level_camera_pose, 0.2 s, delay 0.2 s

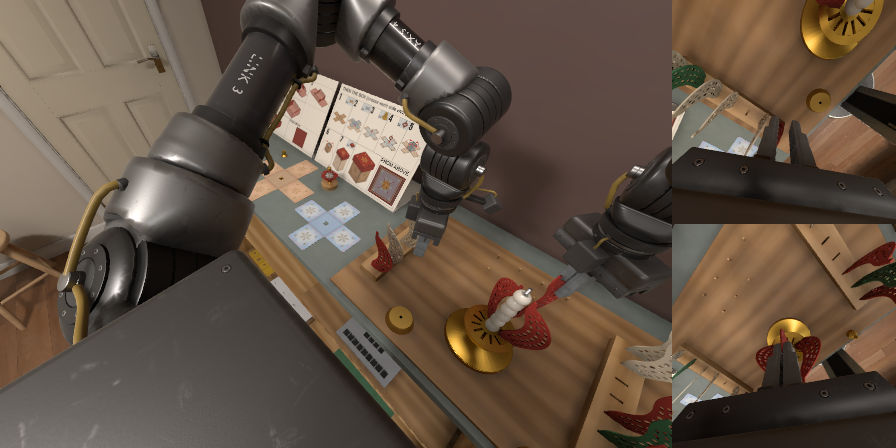R 377 382 218, 0 100 0, 18 0 -98, 1. L 176 418 335, 0 100 0, -42 0 -91, 16. Base. Camera 593, 0 72 69, 100 0 0
R594595304500600500518500402001 L544604334500600500458500409016 B500500500

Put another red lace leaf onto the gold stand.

R590598304500600500520500402000 L530610340500600500426500432016
